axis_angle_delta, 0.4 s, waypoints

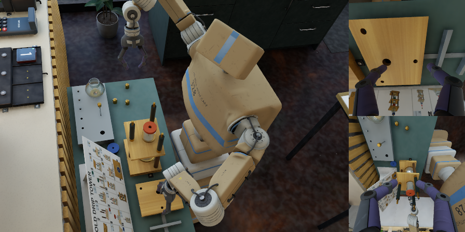R 315 -234 361, 4 34 -94, -99 11 0, 40, tips 0 -29 146, 0 28 146. L 324 256 20, 17 -2 -99, 11 99 0, 90, tips 0 54 146, 0 -53 147. Base. Camera 614 665 1436, -29 -47 -83, -93 35 13

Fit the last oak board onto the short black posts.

right position: 0.0 0.0 0.0; gripper: 4.0; thumb: 0.0 0.0 0.0; index: 0.0 0.0 0.0
left position: 0.0 0.2 -2.9; rotation: -0.52 -0.42 -0.75 0.7; gripper: 9.1; thumb: 0.0 0.0 0.0; index: 0.0 0.0 0.0
base: 0.0 0.0 0.0
